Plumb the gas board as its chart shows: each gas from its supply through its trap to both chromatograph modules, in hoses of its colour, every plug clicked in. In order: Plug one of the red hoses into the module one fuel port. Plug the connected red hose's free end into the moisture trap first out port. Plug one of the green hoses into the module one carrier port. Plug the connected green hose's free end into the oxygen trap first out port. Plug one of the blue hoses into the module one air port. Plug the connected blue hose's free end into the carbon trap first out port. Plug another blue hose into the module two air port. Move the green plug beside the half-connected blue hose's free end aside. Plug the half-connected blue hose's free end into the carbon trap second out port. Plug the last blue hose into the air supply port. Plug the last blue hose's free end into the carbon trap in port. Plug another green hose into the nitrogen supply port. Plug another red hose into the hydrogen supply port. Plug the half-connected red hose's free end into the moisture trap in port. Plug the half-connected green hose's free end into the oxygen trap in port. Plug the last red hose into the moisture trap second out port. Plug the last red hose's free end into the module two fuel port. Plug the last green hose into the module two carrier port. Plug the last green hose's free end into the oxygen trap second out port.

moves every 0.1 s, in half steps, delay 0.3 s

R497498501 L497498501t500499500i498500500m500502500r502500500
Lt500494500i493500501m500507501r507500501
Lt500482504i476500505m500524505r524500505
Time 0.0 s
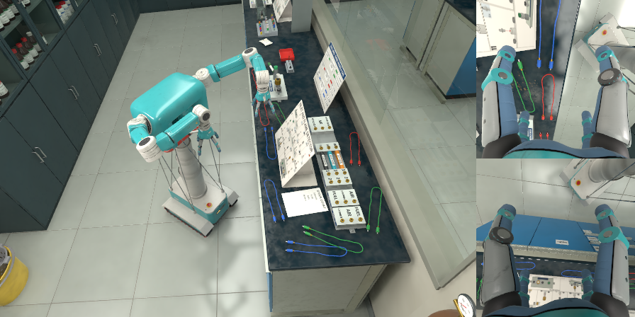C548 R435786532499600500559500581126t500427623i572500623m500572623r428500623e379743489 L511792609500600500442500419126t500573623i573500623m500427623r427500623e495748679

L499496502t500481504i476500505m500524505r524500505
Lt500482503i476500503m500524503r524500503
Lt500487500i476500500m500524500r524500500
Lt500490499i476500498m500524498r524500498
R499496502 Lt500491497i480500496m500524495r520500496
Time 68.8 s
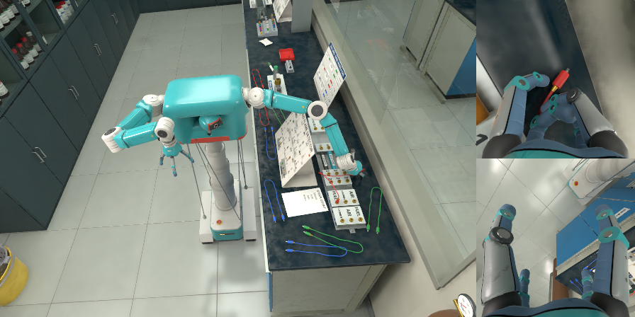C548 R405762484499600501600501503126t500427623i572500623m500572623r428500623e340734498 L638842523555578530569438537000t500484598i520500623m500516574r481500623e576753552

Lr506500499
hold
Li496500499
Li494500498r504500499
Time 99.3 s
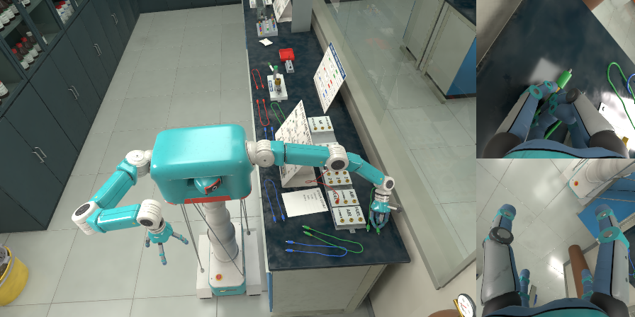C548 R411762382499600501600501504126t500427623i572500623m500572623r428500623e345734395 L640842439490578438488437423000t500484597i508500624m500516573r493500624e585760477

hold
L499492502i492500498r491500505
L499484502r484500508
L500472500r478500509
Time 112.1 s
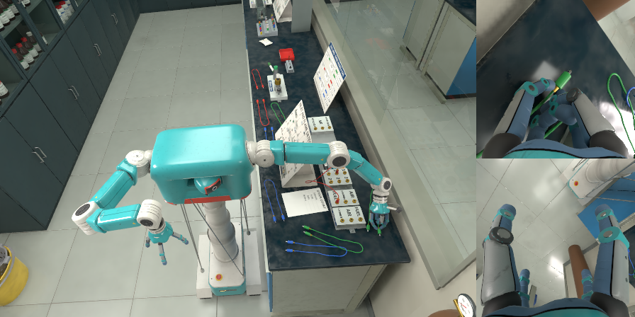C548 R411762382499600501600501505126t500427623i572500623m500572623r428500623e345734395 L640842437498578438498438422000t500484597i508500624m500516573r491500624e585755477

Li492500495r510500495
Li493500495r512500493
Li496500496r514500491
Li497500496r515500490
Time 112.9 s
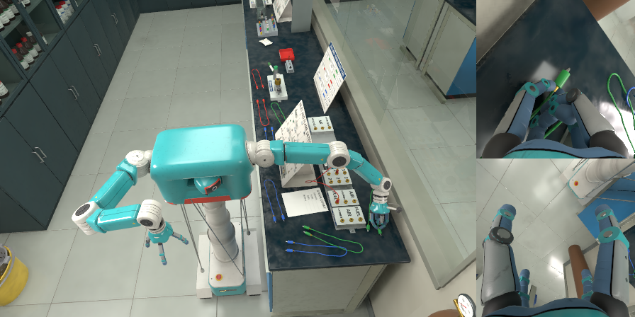C548 R411762382499600501600501505126t500427623i572500623m500572623r428500623e345734395 L640842437498578438498438422000t500484597i510500624m500516573r494500622e585755477

L499482502
L499470502
L500464500
L500474500
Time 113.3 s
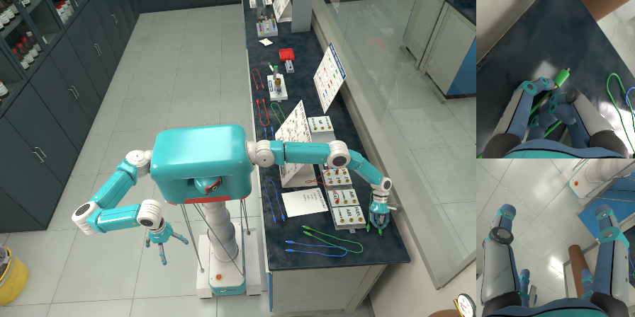C548 R411762382499600501600501505126t500427623i572500623m500572623r428500623e345734395 L640841437498578438498438422000t500484597i512500624m500516573r499500619e585753477

hold
hold
L501480503
L499462502504500502500
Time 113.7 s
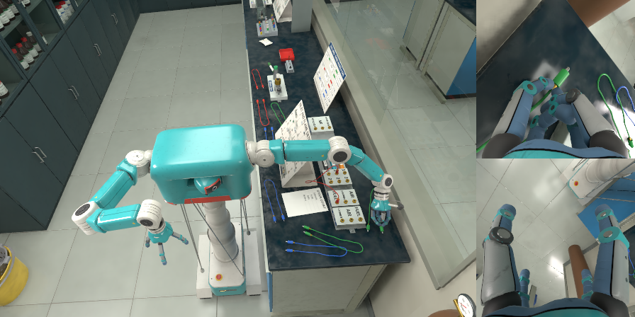C548 R411762382499600501600501505126t500427623i572500623m500572623r428500623e345734395 L640836437498578438498438422000t500484597i512500624m500516573r499500619e585748478

L498464504512498507500
L496476509522496516500
L493482521532494522500
L489480537539492525500
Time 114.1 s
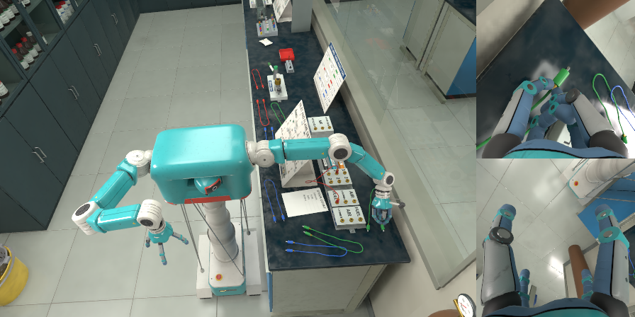C548 R411762382499600501600501505126t500427623i572500623m500572623r428500623e345734395 L639830438495582443501443418000t500484597i512500624m500516573r499500619e585743479

L483476556546490526500
L478474567551490524500
L481466570553490522500
L485456572552488520500
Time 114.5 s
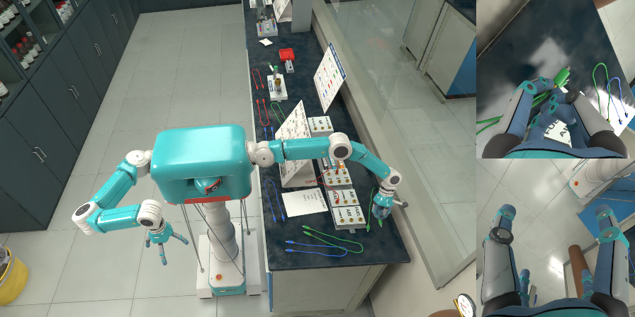C548 R411762382499600501600501505126t500427623i572500623m500572623r428500623e345734395 L637827446484592465513467406000t500484597i512500624m500516573r499500619e585740477

L488448571551488517500i496500500r491500506
L490440570550490515500
L490434565552492511500
L483434560553492509500
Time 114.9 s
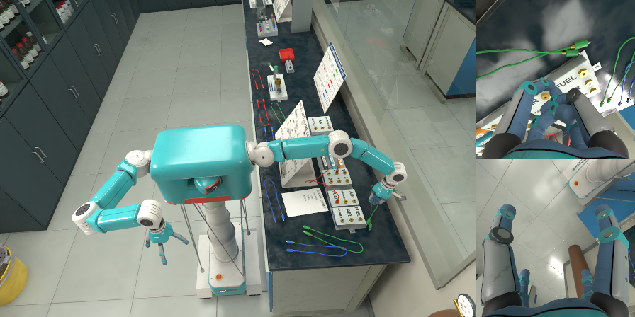C548 R411762382499600501600501505126t500427623i572500623m500572623r428500623e345734395 L633818462471596501524508403000t500484597i510500623m500516573r501500618e584737477

L469440543555492508500
L453448524556492506500
L438464498553494503500
L429486479548496500500
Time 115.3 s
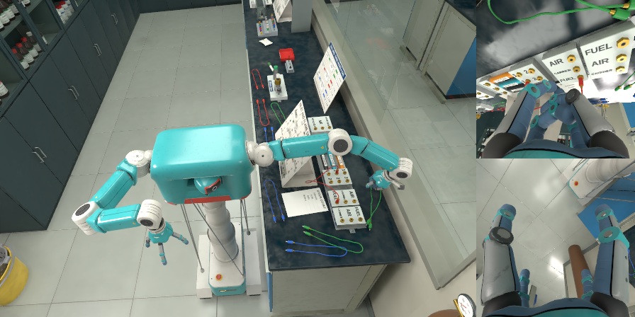C548 R411762382499600501600501505126t500427623i572500623m500572623r428500623e345734395 L627803476462584540530551420000t500484597i507500623m500516573r493500623e584733477

L430522471541496500500
L439556470532496501500
L458574480519498501500
L480572491e504536460
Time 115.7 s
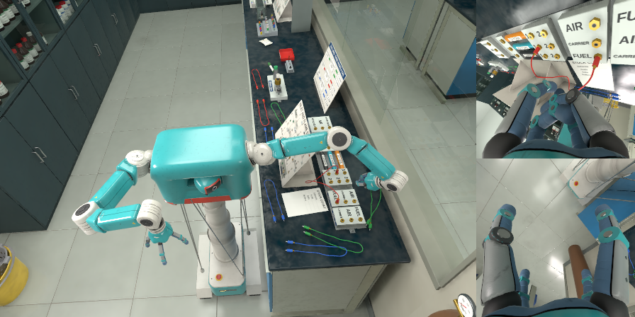C548 R411762382499600501600501505126t500427623i572500623m500572623r428500623e345734395 L614802473461568562532573440000t500484597i507500623m500516573r493500623e583731477

L492560499
L498544499
L499526502
hold
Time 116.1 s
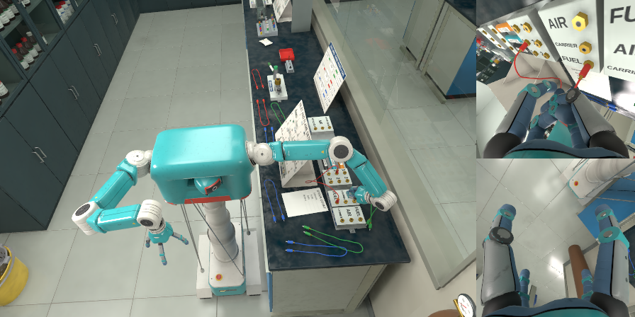C548 R411762382499600501600501505126t500427623i572500623m500572623r428500623e345734395 L608817470460562567532578447000t500484597i507500623m500516573r493500623e584739468

hold
hold
Li510500500r490500500
hold
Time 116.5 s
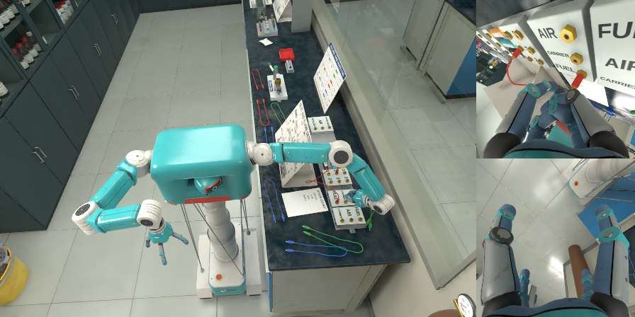C548 R411762382499600501600501505126t500427623i572500623m500572623r428500623e345734395 L608821470460562567532578446000t500484597i507500623m500516573r493500623e584741467

hold
hold
hold
hold
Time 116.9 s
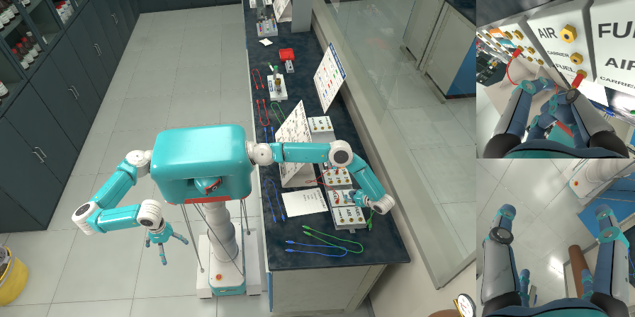C548 R411762382499600501600501505126t500427623i572500623m500572623r428500623e345734395 L608821470460562567532578446000t500484597i515500623m500516573r485500623e584741467

hold
hold
hold
L499476502
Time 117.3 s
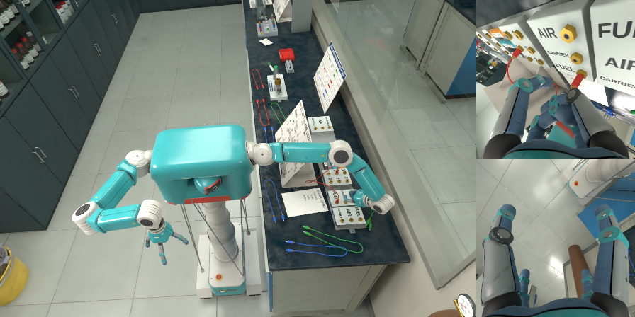C548 R411762382499600501600501505126t500427623i572500623m500572623r428500623e345734395 L608821470460562567532578446000t500484598i516500623m500516572r483500623e584741467

L502456501498502499500
L504452500488506503500
L512458498472514510500
L531466493460522512500
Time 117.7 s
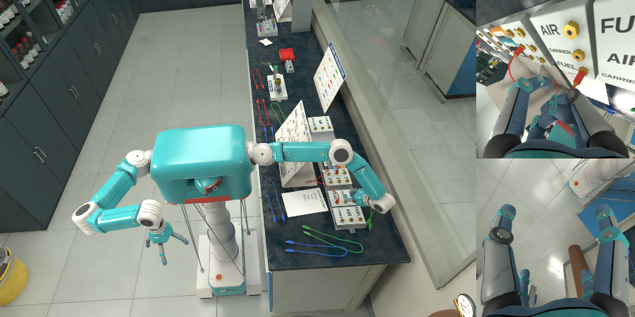C548 R411762382499600501600501505126t500427623i572500623m500572623r428500623e345734395 L608815470460564566531577444000t500484597i516500623m500516573r483500623e584738469

L549474486451526512500
L561482480451530512500
L563490479455532509500
L558508475456532507500
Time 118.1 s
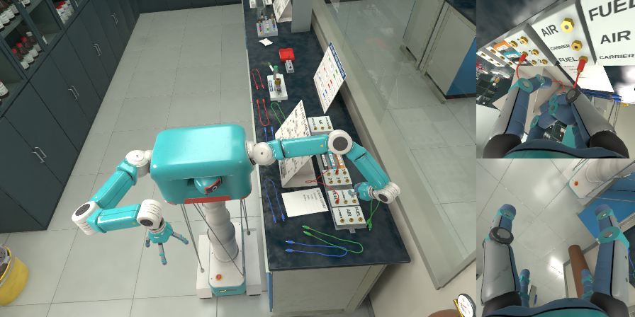C548 R411762382499600501600501505126t500427623i572500623m500572623r428500623e345734395 L615809467463577553516561422000t500484597i516500623m500516572r483500623e583732476

L552526474454534507500
L542546472455536505500
L531560472458538502500
L522570473459536500500
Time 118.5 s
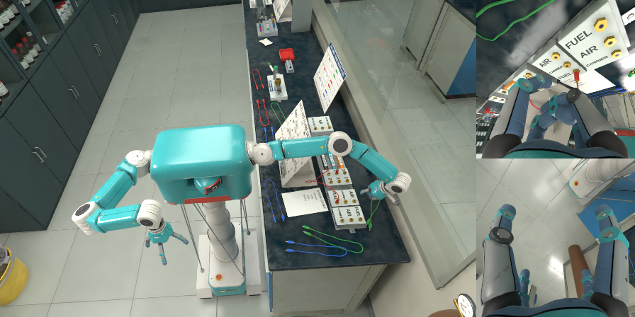C548 R411762382499600501600501505126t500427623i572500623m500572623r428500623e345734395 L629812461469590530488527405000t500484597i516500623m500516573r483500623e584736473

L518570473459536500500
L518554477457540499500
L517532485454544496500
L514496497453544493500
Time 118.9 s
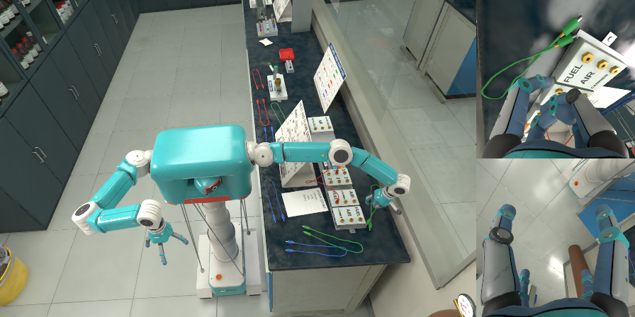C548 R411762382499600501600501505126t500427623i572500623m500572623r428500623e345734395 L633826454473596511464501407000t500484597i516500623m500516572r483500623e585746470

L509470504456540492500
L504488502466530492500
L495524496481518494500
L492544492492508499500
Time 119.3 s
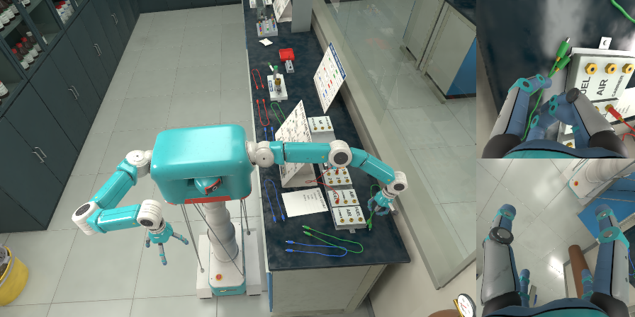C548 R411762382499600501600501505126t500427623i572500623m500572623r428500623e345734395 L637827452477596486436474428000t500484598i516500623m500516572r483500623e585746475

L492540492
L495522496
hold
hold
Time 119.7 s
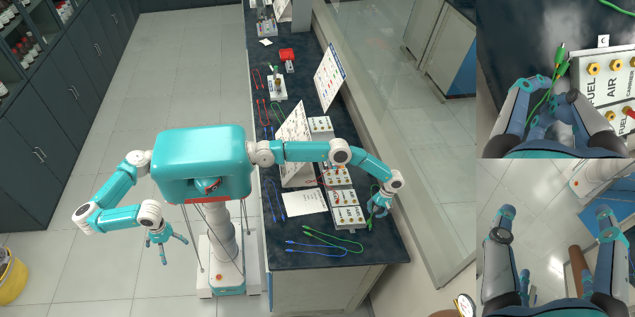C548 R411762382499600501600501505126t500427623i572500623m500572623r428500623e345734395 L636835450477595480430469436000t500484597i516500623m500516573r483500623e585750475

L494500500
L488504497498498499500
L486508496498496499500
L490514498
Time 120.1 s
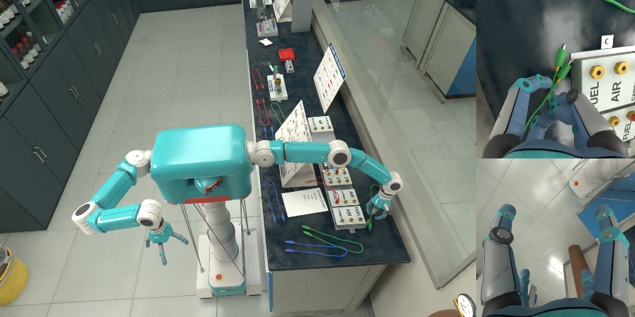C548 R411762382499600501600501505126t500427623i572500623m500572623r428500623e345734395 L634836450477595480430469436000t500484597i516500623m500516572r483500623e585750475

L494518498500498500500
L496518498
L497514501
L499510502
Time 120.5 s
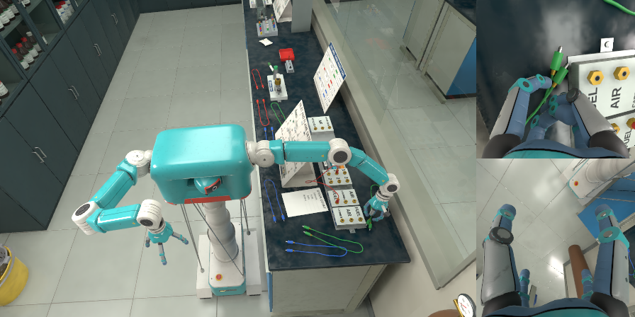C548 R411762382499600501600501505126t500427623i572500623m500572623r428500623e345734395 L633839449478595478431469435000t500484597i516500623m500516572r483500623e585750476

L500506500
hold
hold
L499500502
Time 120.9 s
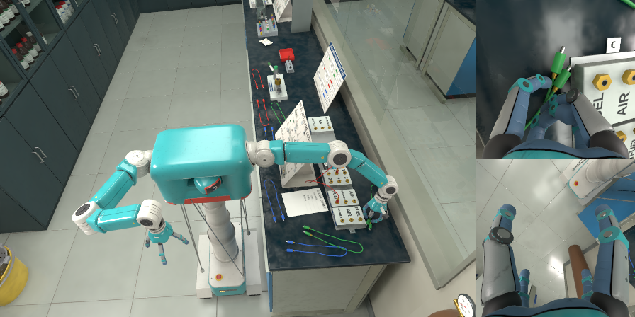C548 R411762382499600501600501505126t500427623i572500623m500572623r428500623e345734395 L633842449478595478431469434000t500484597i516500623m500516572r483500623e585752475

hold
hold
L499498502i501500500
L499496502
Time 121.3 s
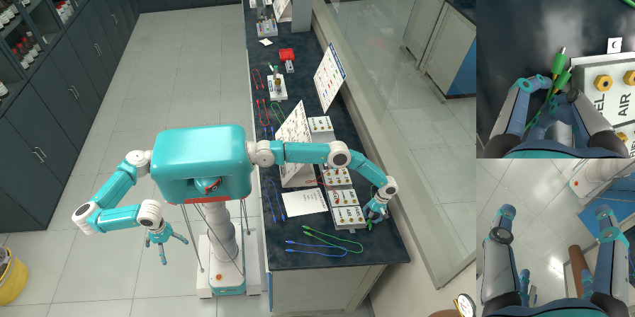C548 R411762382499600501600501505126t500427623i572500623m500572623r428500623e345734395 L633842449478595478431469434000t500484597i516500623m500516572r484500623e585752475

hold
L500496500
hold
hold
hold
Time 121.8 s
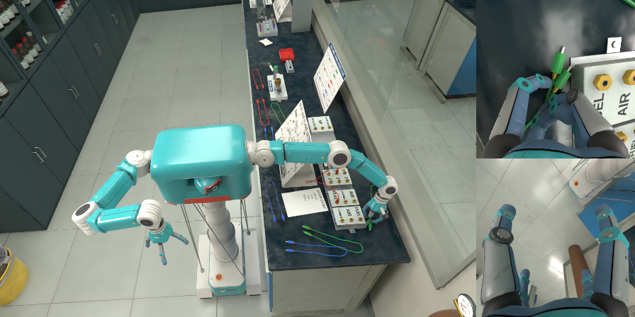C548 R411762382499600501600501505126t500427623i572500623m500572623r428500623e345734395 L633842449478595478431469434000t500484597i517500623m500516572r484500623e585752476

L499498502500498500500i499500500
L499498502500496500500
hold
L500498500
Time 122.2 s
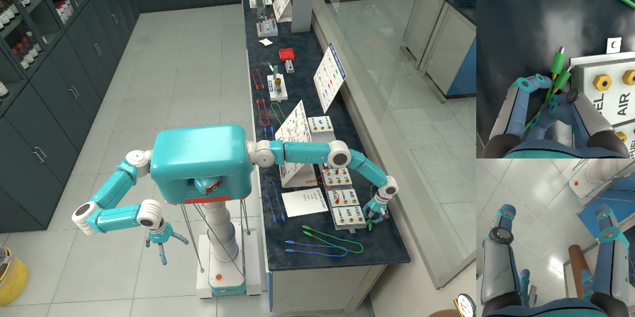C548 R411762382499600501600501505126t500427623i572500623m500572623r428500623e345734395 L633842449478595478432469434000t500484597i517500623m500516572r484500623e585752476

hold
hold
hold
hold
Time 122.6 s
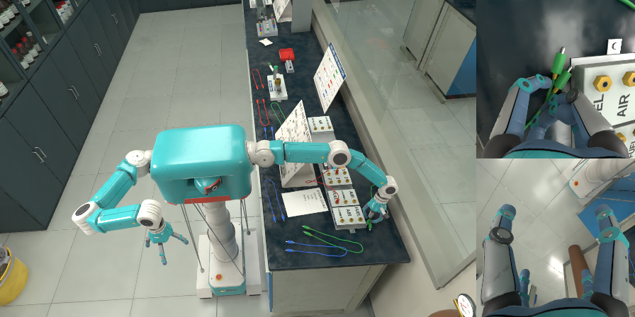C548 R411762382499600501600501505126t500427623i572500623m500572623r428500623e345734395 L633842449479595478432469433000t500484597i516500623m500516572r484500623e585751476

Li494500500r506500500
hold
Lr506500500
hold
Lr504500500
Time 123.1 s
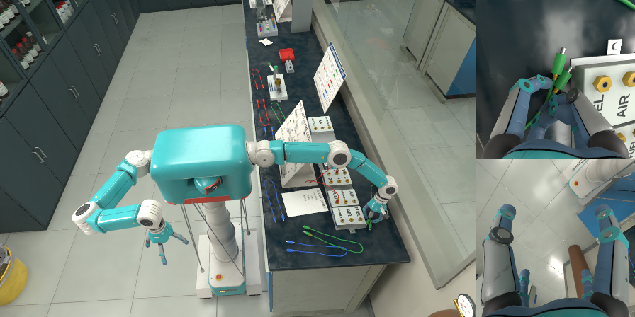C548 R411762382499600501600501505126t500427623i572500623m500572623r428500623e345734395 L633842449479595478432469433000t500484597i513500623m500516572r487500623e585752476

Li497500499r505500499
Lr506500498
Li497500499r506500497
Lr505500497
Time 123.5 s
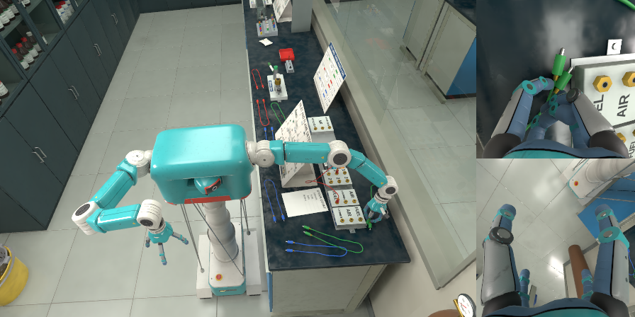C548 R411762382499600501600501505126t500427623i572500623m500572623r428500623e345734395 L633842449479595478432469433000t500484597i513500624m500516572r490500624e585751476

Li494500498r504500496
Li492500497r502500497
Li489500496r499500499
Li490500495r496500501
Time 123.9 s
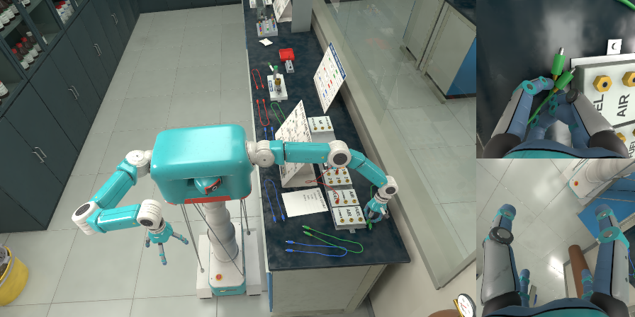C548 R411762382499600501600501505126t500427623i572500623m500572623r428500623e345734395 L633842449479595478432469433000t500484597i513500624m500516572r493500622e585751476

Li495500497r494500503
Li494500498r502500503
Lr510500499
Li497500501r510500499
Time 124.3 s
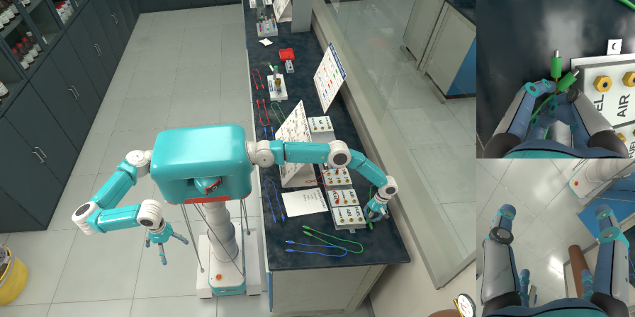C548 R411762382499600501600501505126t500427623i572500623m500572623r428500623e345734395 L633842449479595478432469433000t500484597i506500622m500516572r488500622e585751476

Li498500501r511500497
Li498500501r514500495
Li497500499r516500492
Li496500497r514500491
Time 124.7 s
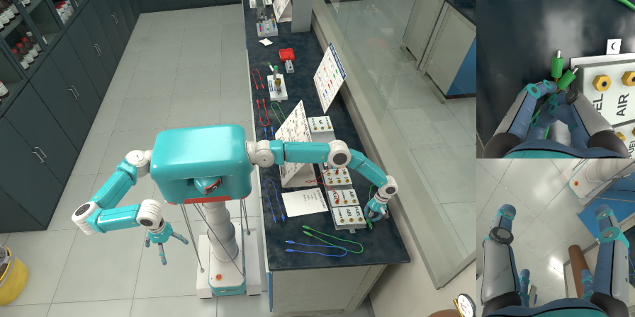C548 R411762382499600501600501505126t500427623i572500623m500572623r428500623e345734395 L633842449478595478432469433000t500484597i507500624m500516573r491500626e585751476

Li495500496r509500494
Li496500496r504500496
Li494500495r502500497
Li492500494r500500497
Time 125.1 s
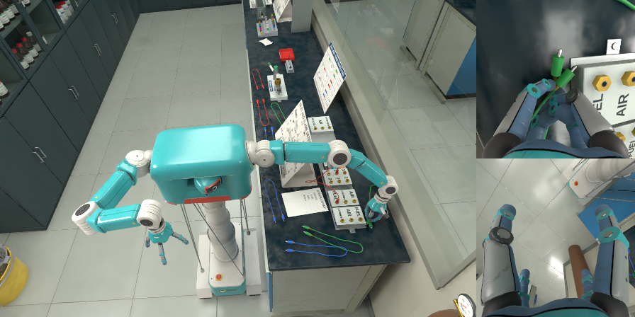C548 R411762382499600501600501505126t500427623i572500623m500572623r428500623e345734395 L633842449478595478432469433000t500484597i509500625m500516572r494500624e585751476

Li490500494r501500497
hold
hold
L499494502
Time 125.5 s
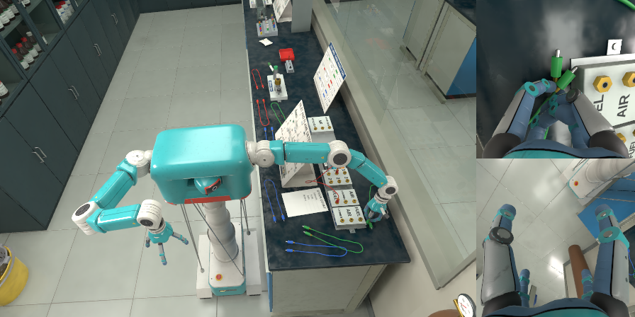C548 R411762382499600501600501505126t500427623i572500623m500572623r428500623e345734395 L633842449479595478432469433000t500484597i506500621m500516572r490500623e585752476

L499480502
L500468500500498500500
L502474494500490500500
L503488488500478500500
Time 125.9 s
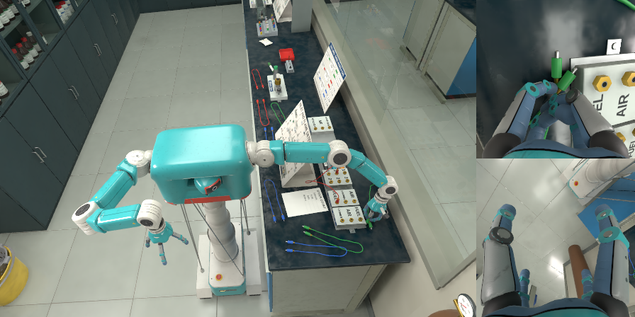C548 R411762382499600501600501505126t500427623i572500623m500572623r428500623e345734395 L632841449478595478432469433000t500484597i505500621m500516572r489500623e585750476

L507496479500462500500e500488494
L511498470500444500500e499484493
L513498460500432500500e499484493
L512496457500424500500
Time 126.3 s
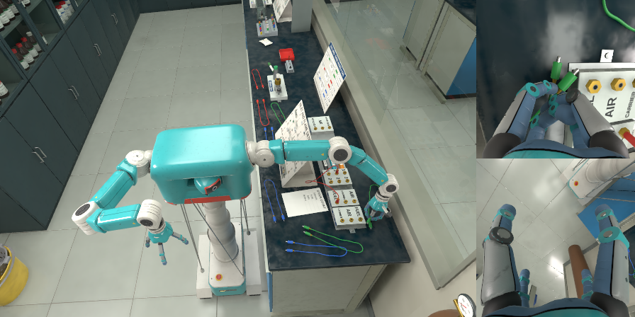C548 R411762382499600501600501505126t500427623i572500623m500572623r428500623e345734395 L633838446483595475444470423000t500484597i505500621m500516572r489500623e585746476

L512496455500420500500
L512498455502422501500
L512498457502428501500
L510496461500436500500
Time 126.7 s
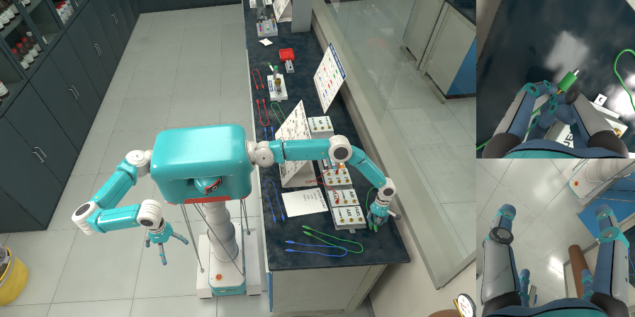C548 R411762382499600501600501505126t500427623i572500623m500572623r428500623e345734395 L637838436499595469494469405000t500484597i505500621m500516573r489500623e585742475

L507496473500454500500
L505500483500470500500
L503516493500484500500
L501528498
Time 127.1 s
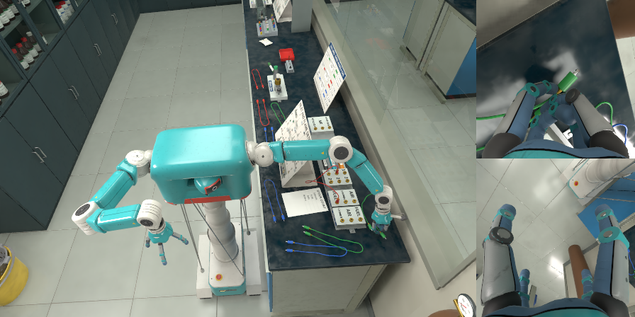C548 R411762382499600501600501505126t500427623i572500623m500572623r428500623e345734395 L639838428513595473539470413000t500484597i505500621m500516572r489500623e584740472

L499520502
hold
hold
hold
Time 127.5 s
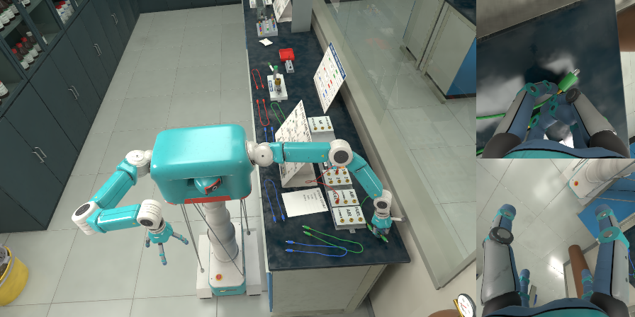C548 R411762382499600501600501505126t500427623i572500623m500572623r428500623e345734395 L640842427514595473543470415000t500484597i505500621m500516572r489500623e585744469

Li509500501r494500500
Li510500500r490500499
Li510500500r490500499
Li512500500r491500500
Li508500502r497500501
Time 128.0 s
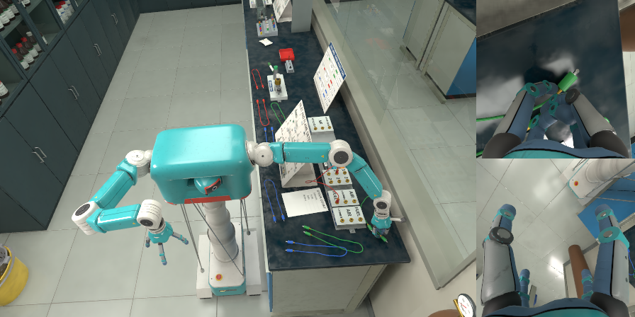C548 R411762382499600501600501505126t500427623i572500623m500572623r428500623e345734395 L640842427514595473543470415000t500484597i508500621m500516572r487500623e585744469

Lr500500501
hold
Li500500501
hold
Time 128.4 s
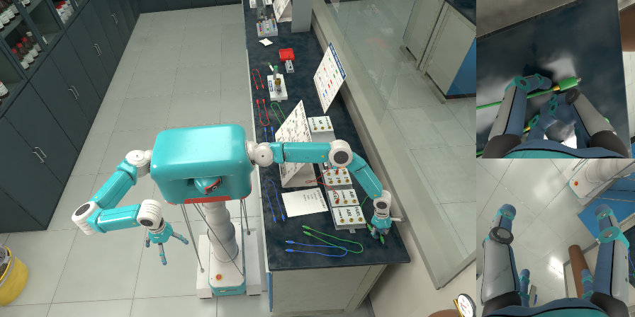C548 R411762382499600501600501505126t500427623i572500623m500572623r428500623e345734395 L640842427514595473543470415000t500484597i519500622m500516572r478500623e585744469

hold
L500486500497502501500
L499474502493504501500
L501476503490506502500
L501482503486508503500
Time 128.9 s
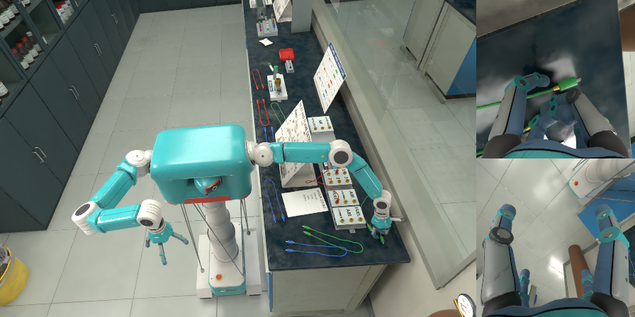C548 R411762382499600501600501505126t500427623i572500623m500572623r428500623e345734395 L640841427514595472542469415000t500484597i520500623m500516572r480500623e585743470

L504484502481512503500
L504480500480514502500
L504476500475518503500
L504472500470522500500
